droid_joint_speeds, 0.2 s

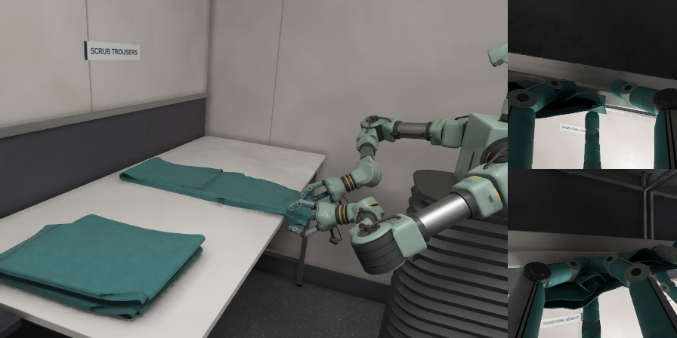R joints 84 29 -117 121 26 -82 68, 558 -46 804, 81 30 -50, -6 90 43, 4, tips 0 -13 145, 8 1 145, -9 3 146. L joints 57 32 -92 119 15 -97 70, 566 83 792, 93 -11 -36, -14 79 -60, 42, tips 0 31 146, 25 -14 145, -23 -14 145. Torso joints 266. Base. Camera 361 1161 1299, 29 -91 -31, -94 -33 8

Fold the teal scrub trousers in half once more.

[0.00, 0.00, 0.00, 0.00, 0.00, 0.00, 0.00, 0.73, 0.000, 0.000, 0.000, 0.000, 0.000, 0.000, 0.000, 0.000, 0.000, 0.03, 0.00, 0.05, 0.04, 0.10, 0.05, -0.01, 0.73, 0.000, -0.013, -0.002, -0.012, 0.012, -0.001, 0.014, 0.009, -0.001, 0.000, 0.000, 0.000, 0.00]
